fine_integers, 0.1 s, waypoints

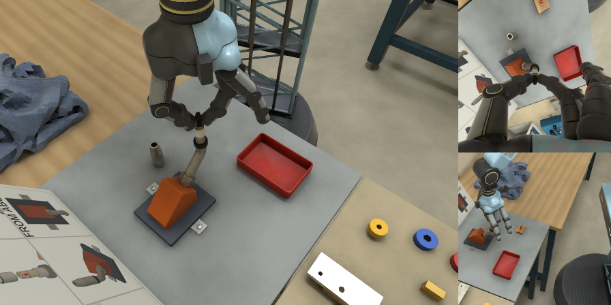R 686 53 189, -1 0 -100, -62 78 0, 5, tips 0 -15 175, 30 95 176, 0 13 178, -30 97 175. Camera 1002 202 564, -57 -18 -80, -31 95 1
68598,5262,18853,10320,-29589,39,489,0,-1474,17503,3034,9518,17587,0,1346,17769,-3035,9735,17536

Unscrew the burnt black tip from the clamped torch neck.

68537,5451,19053,9018,-30027,79,552,0,-1553,17497,3034,9491,17598,0,1383,17713,-3034,9898,17530
